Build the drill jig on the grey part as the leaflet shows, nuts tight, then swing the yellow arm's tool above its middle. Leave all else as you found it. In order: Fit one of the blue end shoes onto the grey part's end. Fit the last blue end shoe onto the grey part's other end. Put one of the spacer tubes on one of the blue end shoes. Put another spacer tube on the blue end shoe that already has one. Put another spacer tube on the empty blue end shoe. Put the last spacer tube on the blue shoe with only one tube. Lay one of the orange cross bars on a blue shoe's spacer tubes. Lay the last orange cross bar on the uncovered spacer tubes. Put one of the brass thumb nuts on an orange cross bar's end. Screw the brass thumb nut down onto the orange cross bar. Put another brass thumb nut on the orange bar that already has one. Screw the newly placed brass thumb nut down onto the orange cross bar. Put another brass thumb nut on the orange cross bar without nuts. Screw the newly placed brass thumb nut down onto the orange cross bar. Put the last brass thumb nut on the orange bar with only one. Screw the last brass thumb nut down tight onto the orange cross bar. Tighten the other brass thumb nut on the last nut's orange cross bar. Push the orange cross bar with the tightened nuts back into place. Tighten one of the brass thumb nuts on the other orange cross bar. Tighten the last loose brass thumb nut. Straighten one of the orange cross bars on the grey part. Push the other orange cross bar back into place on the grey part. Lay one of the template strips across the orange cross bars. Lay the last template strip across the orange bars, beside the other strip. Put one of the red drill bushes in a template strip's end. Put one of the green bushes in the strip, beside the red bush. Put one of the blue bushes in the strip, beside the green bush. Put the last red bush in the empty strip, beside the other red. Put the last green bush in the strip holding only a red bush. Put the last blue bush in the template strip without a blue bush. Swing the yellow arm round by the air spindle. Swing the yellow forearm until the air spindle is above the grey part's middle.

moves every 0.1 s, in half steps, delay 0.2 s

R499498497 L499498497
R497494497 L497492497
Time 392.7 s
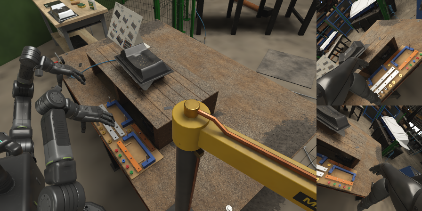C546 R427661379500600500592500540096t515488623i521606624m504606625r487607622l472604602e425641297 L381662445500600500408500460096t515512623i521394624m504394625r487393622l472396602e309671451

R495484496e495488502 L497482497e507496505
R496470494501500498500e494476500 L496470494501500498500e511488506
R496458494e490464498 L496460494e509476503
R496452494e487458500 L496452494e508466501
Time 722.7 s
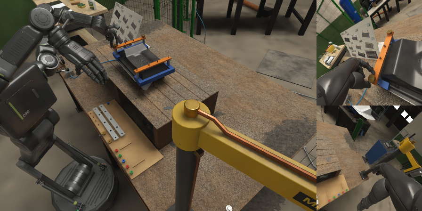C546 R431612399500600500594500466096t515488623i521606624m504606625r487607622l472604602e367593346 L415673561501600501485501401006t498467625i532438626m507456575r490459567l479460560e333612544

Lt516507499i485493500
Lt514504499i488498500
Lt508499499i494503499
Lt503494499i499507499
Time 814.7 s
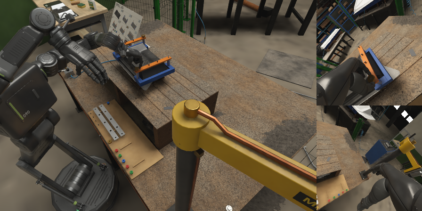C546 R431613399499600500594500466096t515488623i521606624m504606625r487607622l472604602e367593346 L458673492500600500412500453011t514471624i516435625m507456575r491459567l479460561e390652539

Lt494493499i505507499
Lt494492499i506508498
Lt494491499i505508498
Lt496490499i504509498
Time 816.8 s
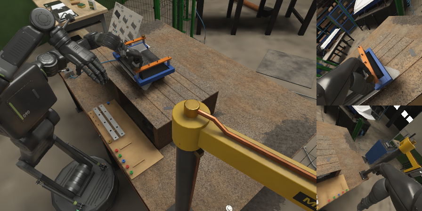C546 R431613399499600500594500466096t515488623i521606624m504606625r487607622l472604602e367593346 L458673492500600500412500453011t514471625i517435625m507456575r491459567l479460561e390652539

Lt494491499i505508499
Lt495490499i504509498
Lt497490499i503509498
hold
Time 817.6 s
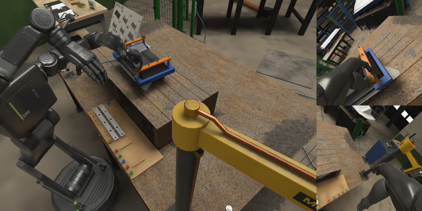C546 R431613399499600500594500466096t515488623i521606624m504606625r487607622l472604602e367593346 L458673493500600500412500453003t500466625i530440625m507456575r491459567l479460561e390652539

Lt510508500i490492500
Lt515508500i486493500
Lt513504499i488497500
Lt507499499i493502500
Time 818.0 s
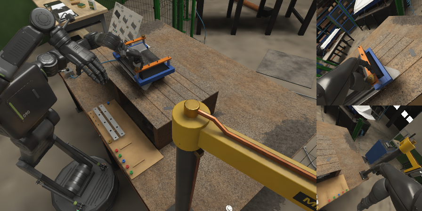C546 R431613399499600500594500466096t515488623i521606624m504606625r487607622l472604602e367593346 L458673492500600500412500453014t504473625i524432625m507456575r491459567l479460561e390652539

Lt503494499i498507499
Lt501491499i500509499
Lt500493499i501507499
Lt499494499i502506499
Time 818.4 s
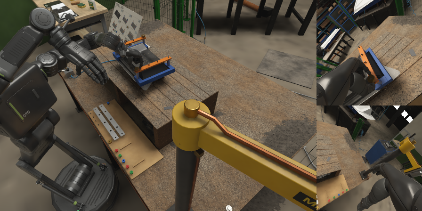C546 R431613399499600500594500466096t515488623i521606624m504606625r487607622l472604602e367593346 L458673492500600500412500453012t514472624i515434625m507456575r491459567l479460561e390652539

Lt497494499i503506499
Lt495493499i504506499
Lt494493499i505507498
Lt494491499i505508498
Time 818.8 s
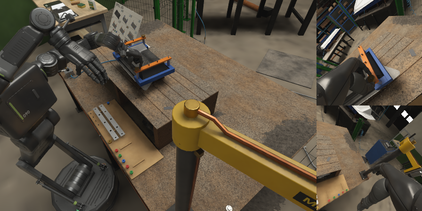C546 R431613399499600500594500466096t515488623i521606624m504606625r487607622l472604602e367593346 L458673493500600500412500453011t513471624i517435625m507456575r491459567l479460561e390652539

Lt495491499i505509498
Lt497490499i504509498
Lt498491499
Lt496498500i503501500
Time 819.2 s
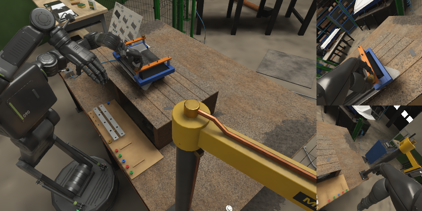C546 R431613399499600500594500466096t515488623i521606624m504606625r487607622l472604602e367593346 L458673493500600500412500453006t504468625i526438625m507456575r491459567l479460561e390652539

Lt495502500i504498501
Lt495503500i504497500
Lt500505500i500495500
Lt507507500i493493500
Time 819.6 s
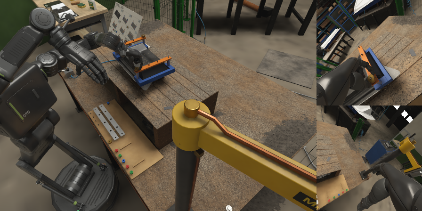C546 R431613399499600500594500466096t515488623i521606624m504606625r487607622l472604602e367593346 L458673492500600500412500453004t498467625i531439625m507456575r491459567l479460561e390652539

Lt514508500i487492500
Lt515507500i486495500
Lt510502500i491500500
Lt505496499i497505499
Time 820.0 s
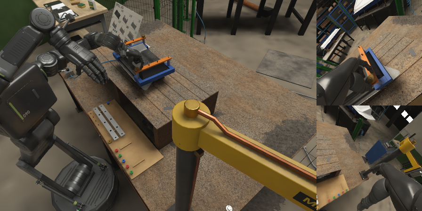C546 R431613399499600500594500466096t515488623i521606624m504606625r487607622l472604602e367593346 L458673492500600500412500453016t508474625i521430625m507456575r491459567l479460561e390652539

Lt502491499i500509499
Lt499491499i500508499
Li501506499
Lt497494499i502506499
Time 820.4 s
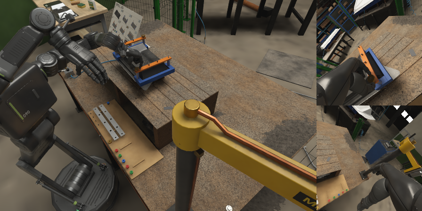C546 R431613399499600500594500466096t515488623i521606624m504606625r487607622l472604602e367593346 L458673493500600500412500453012t515471624i516435625m507456575r491459567l479460561e390652539

Lt496494499i504506499
Lt495493499i505507499
Lt494492498i506507498
Lt494491498i505508498
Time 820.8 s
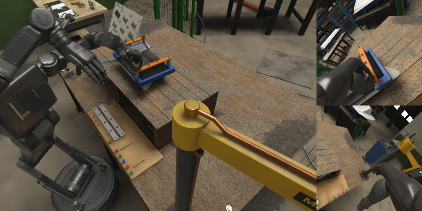C546 R431613399499600500594500466096t515488623i521606624m504606625r487607622l472604602e367593346 L458673492500600500412500453011t512471625i518435625m507456575r491459567l479460561e390652539

Lt495490499i504509498
Lt497490500i502509499
Lt496497500i503502500
Lt496501500i504499500
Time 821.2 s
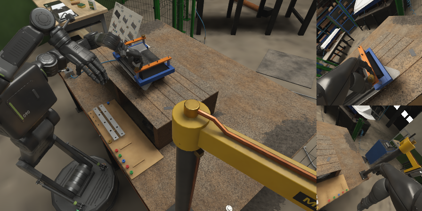C546 R431613399499600500594500466096t515488623i521606624m504606625r487607622l472604602e367593346 L458673493500600500412500453004t503467625i527439625m507456575r491459567l479460561e390652539

Lt495503500i504497500
Lt498504500i502496500
Lt504506500i496494500
Lt512508500i489492500
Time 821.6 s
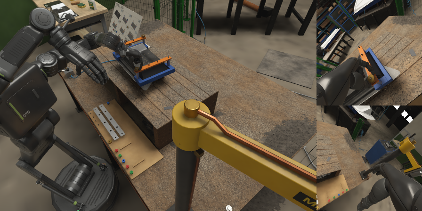C546 R431613399499600500594500466096t515488623i521606624m504606625r487607622l472604602e367593346 L458673492500600500412500453006t497468625i532438625m507456575r491459567l479460561e390652539

Lt515508500i485494500
Lt512504499i489498500
Lt506498499i494503499
Lt503493499i499507499
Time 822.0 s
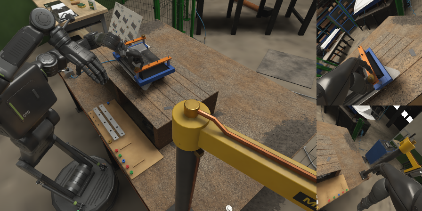C546 R431613399499600500594500466096t515488623i521606624m504606625r487607622l472604602e367593346 L458673492500600500412500453018t511476625i518430625m507456575r491459567l479460561e390652539

Lt501491499i500509499
Lt499493499i501507499
Lt498494499i502506499
Lt497494499i504506499
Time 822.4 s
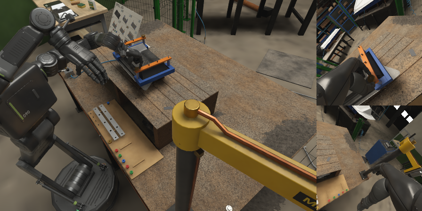C546 R431613399499600500594500466096t515488623i521606624m504606625r487607622l472604602e367593346 L458673493500600500412500453011t515471624i515435625m507456575r491459567l479460561e390652539

Lt495493499i505506499
Lt494492499i505507499
Lt494491499i505508498
Lt495491499i504509498
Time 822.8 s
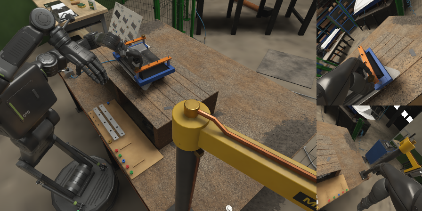C546 R431613399499600500594500466096t515488623i521606624m504606625r487607622l472604602e367593346 L458673493500600500412500453010t510470625i520435625m507456575r491459567l479460561e390652539

Lt497490499i503509498
Lt499491499
Lt496499500i503501500
Lt495502500i505498500
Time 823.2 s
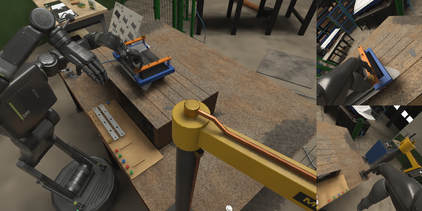C546 R431613399499600500594500466096t515488623i521606624m504606625r487607622l472604602e367593346 L458673493500600500412500453003t502466625i527440625m507456575r491459567l479460561e390652539

Lt496503500i504497500
Lt501506500i499494500
Lt509508500i492492500
Lt514508500i486493500
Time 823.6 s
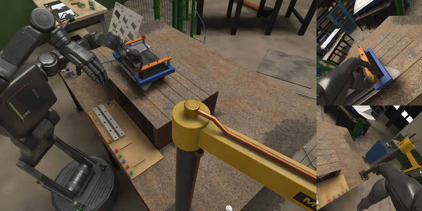C546 R431613399499600500594500466096t515488623i521606624m504606625r487607622l472604602e367593346 L458673492500600500412500453006t497468625i532438625m507456575r491459567l479460561e390652539

Lt514506500i487495500
Lt508500499i492501500
Lt504494499i497506499
Lt502491499i500509499
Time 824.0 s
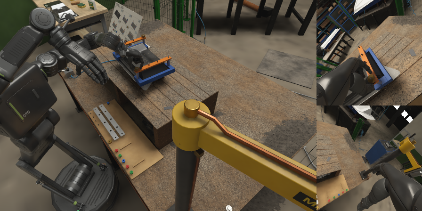C546 R431613399499600500594500466096t515488623i521606624m504606625r487607622l472604602e367593346 L458673492500600500412500453019t513476625i517429625m507456575r491459567l479460561e390652539

Lt500492499i501508499
Lt499494499
Lt498495499i502506499
Lt497494499
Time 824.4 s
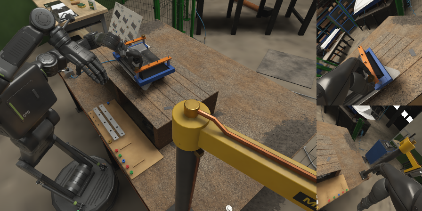C546 R431613399499600500594500466096t515488623i521606624m504606625r487607622l472604602e367593346 L458673493500600500412500453011t514471624i516435625m507456575r491459567l479460561e390652539

Lt497494499i503506499
Lt496494499i503506499
Lt496493499i503506499
Li503506498
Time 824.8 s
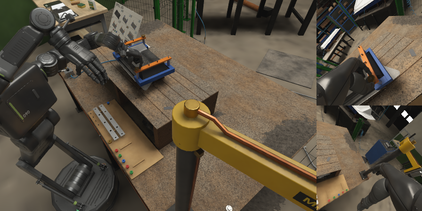C546 R431613399499600500594500466096t515488623i521606624m504606625r487607622l472604602e367593346 L458673492500600500412500453011t511471625i519435625m507456575r491459567l479460561e390652539

Lt498493499i502506498
Lt497500500i502500500
Lt497503500i502497500
Lt497505500i503495500
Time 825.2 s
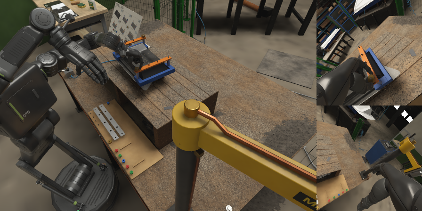C546 R431613399499600500594500466096t515488623i521606624m504606625r487607622l472604602e367593346 L458673493500600500412500453009t507470625i522436625m507456575r491459567l479460561e390652539

Lt500505500i501496500
Lt504504500i497496500
Lt508503500i493497500
Lt508502500i492498500
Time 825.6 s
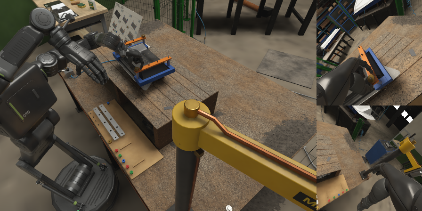C546 R431613399499600500594500466096t515488623i521606624m504606625r487607622l472604602e367593346 L458673492500600500412500453017t506475625i523431625m507456575r491459567l479460561e390652539

Lt505499500i494501500
Lt503495499i498505499
Lt502491499i500509499
Lt501491499i500509499
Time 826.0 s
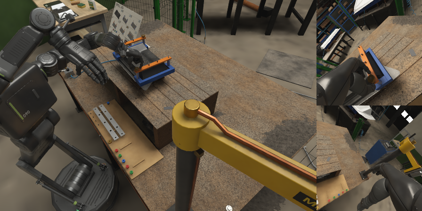C546 R431613399499600500594500466096t515488623i521606624m504606625r487607622l472604602e367593346 L458673492500600500412500453017t514475625i515431625m507456575r491459567l479460561e390652539

Lt499493499i501507499
hold
hold
Lt498494499
hold
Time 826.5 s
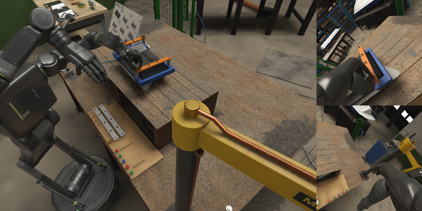C546 R431613399499600500594500466096t515488623i521606624m504606625r487607622l472604602e367593346 L458673493500600500412500453012t514472625i516434625m507456575r491459567l479460561e390652539

Li502506499
hold
hold
Lt499494498
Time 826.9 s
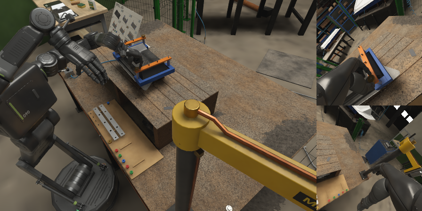C546 R431613399499600500594500466096t515488623i521606624m504606625r487607622l472604602e367593346 L458673492500600500412500453012t513472625i517434625m507456575r491459567l479460561e390652539

Lt499502500i501498500
Lt499505500i501495500
hold
Lt500503500i499497500
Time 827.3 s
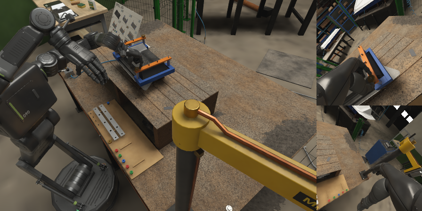C546 R431613399499600500594500466096t515488623i521606624m504606625r487607622l472604602e367593346 L458673492500600500412500453015t512474625i518432625m507456575r491459567l479460561e390652539

Lt502501500i498499500
Lt503501500i497499500
Lt503499500i498501500
Lt502497499i499503499
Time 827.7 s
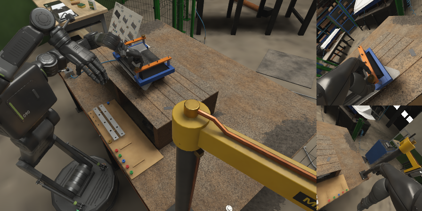C546 R431613399499600500594500466096t515488623i521606624m504606625r487607622l472604602e367593346 L458673493500600500412500453019t513477625i516429625m507456575r491459567l479460561e390652539

Lt501493499i500507499
Lt500491499i500509499
Lt499493499i501508499
Li501506499
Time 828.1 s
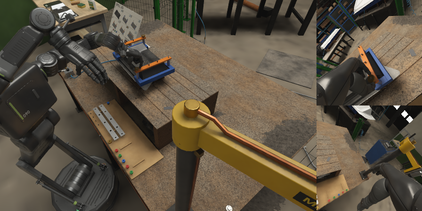C546 R431613399499600500594500466096t515488623i521606624m504606625r487607622l472604602e367593346 L458673493500600500412500453012t515472624i515434625m507456575r491459567l479460561e390652539

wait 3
Lt498494499
Li501505499
hold
hold
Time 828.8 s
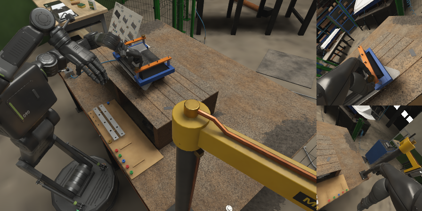C546 R431613399499600500594500466096t515488623i521606624m504606625r487607622l472604602e367593346 L458673492500600500412500453011t514471624i515435625m507456575r491459567l479460561e390652539

L498500499t501495499
Lt501500500i501500500
Lt500505500i501495500
Lt499505500i500495500
hold
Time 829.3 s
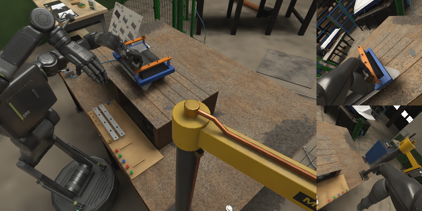C546 R431613399500600500594500466096t515488623i521606624m504606625r487607622l472604602e367593346 L458674493500600500412500453014t514473624i516433625m507456575r491459567l479460561e390652539

Lt500502500i499498500
L497496497t501501500
hold
hold
Lm499501499r500501499l500501499
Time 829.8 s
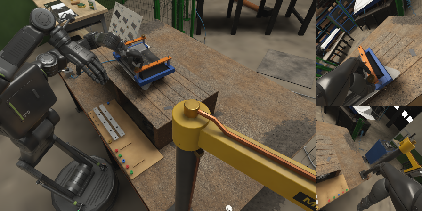C546 R431613399499600500594500466096t515488623i521606624m504606625r487607622l472604602e367593346 L458674492500600500412500453020t514477624i515429625m507456575r491459567l479460561e390652539

hold
Lt501503500i500498500
L498492499
L498484499
L497470497t500501500
L498458495
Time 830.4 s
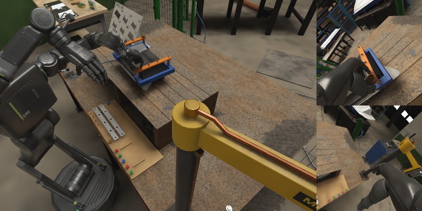C546 R431613399499600500594500466096t515488623i521606624m504606625r487607622l472604602e367593346 L458673493500600500412500453023t515479624i516427625m506456574r491460566l479461560e391651539

L497462480500508500500
L496476458500516500500
L495504432500526500500
L494530414500532500500
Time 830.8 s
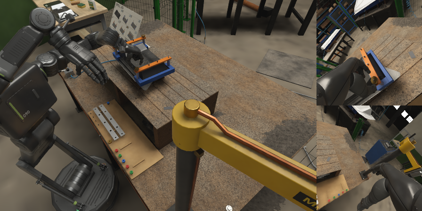C546 R431613399499600500594500466096t515488623i521606624m504606625r487607622l472604602e367593346 L458666490500600500410500456023t515480624i516427625m506457574r491460566l479461560e395652536

L487552408500536500500
L481560414500534500500e511516489
L472570421500530500500
L466574432500524500500
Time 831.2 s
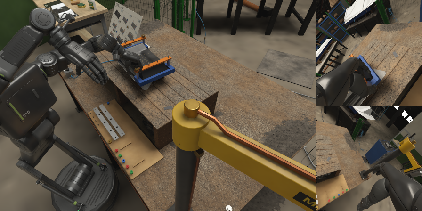C546 R432613399499600500594500466096t515488623i521606624m504606625r487607622l472604602e367593346 L457674474500600501403500477023t515480624i516427625m506457574r491460566l479461560e399656532

L454582445498518499500
L446584456498514499500
L440586465500512500500
L439586469500508500500
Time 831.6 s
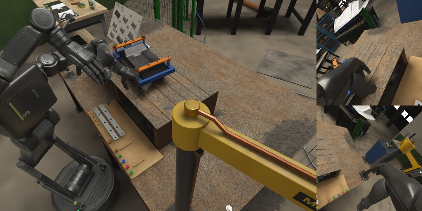C546 R432613399499600500594500466096t515488623i521606624m504606625r487607622l472604602e367593346 L450690461500600501400500493023t515480624i516427625m506457574r491460566l479461560e399661531

L441588469500508500500
L444586466500508500500
L447586459500510500500
L449584453498510499500
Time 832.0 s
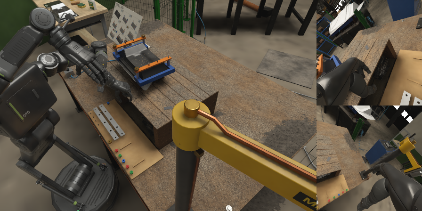C546 R431613399499600500594500466096t515488623i521606624m504606625r487607622l472604602e367593346 L438708455500600501400500499023t515480624i516427625m506457574r491460566l479461560e397668531

L446584450498512499500e503550474
L444584451500512500500
L442582455500510500500
L441580457500510500500
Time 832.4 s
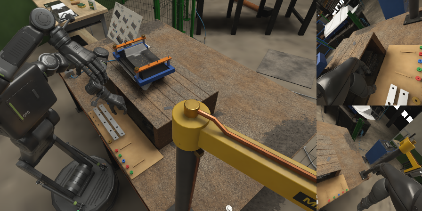C546 R431613399499600500594500466096t515488623i521606624m504606625r487607622l472604602e367593346 L428726445500600500400500507023t515480624i516427625m506457574r491460566l479461560e398678525

L441582459500510500500
L442584461500508500500
L443588464500506500500
L450586468500506500500e481548471
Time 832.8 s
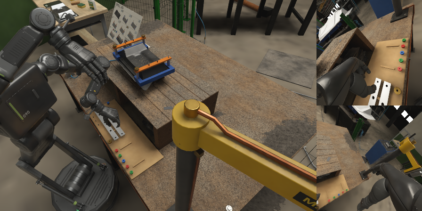C546 R431613399499600500594500466096t515488623i521606624m504606625r487607622l472604602e367593346 L416743437500600500401500514023t515480624i516427625m506457574r491460566l479461560e395692518

L463574478e484534479
L479556488500502500500e488522487
L489532494
hold
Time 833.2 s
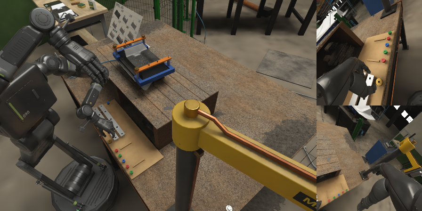C546 R431613399500600500594500466096t515488623i521606624m504606625r487607622l472604602e367593346 L407759432500600500401500517023t515480624i516427625m506457574r491460566l479461560e391700513

hold
hold
hold
hold
L500498500
